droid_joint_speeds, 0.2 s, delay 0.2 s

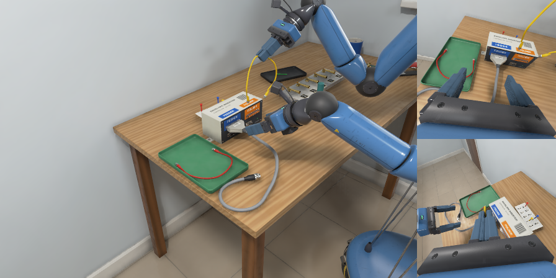R joints 19 23 122 37 -101 155, 602 -253 295, 69 38 -61, 48 -88 0, 4. L joints -23 13 103 17 -63 163, 606 -72 151, 63 -55 -56, -65 -76 1, 84. Torso joints 627. Base. Camera 638 794 681, 12 -82 -56, -99 -11 -6

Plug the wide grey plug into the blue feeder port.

[-0.38, 0.31, -0.55, -0.28, 0.26, 0.03, 1.00, 0.40, -0.25, 0.34, 0.09, -0.19, -0.06, 0.10, 0.000, 0.000, 0.000, 0.00]
